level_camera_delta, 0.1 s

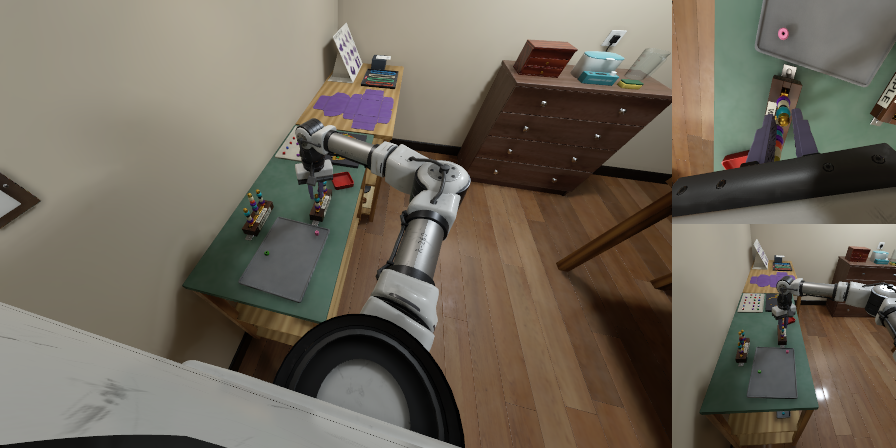R -68 548 562, -1 100 0, -97 0 -23, 21. Base. Camera 661, 0 79 62, 100 0 0

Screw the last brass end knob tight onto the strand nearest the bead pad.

R500500500500463499489 B500500500
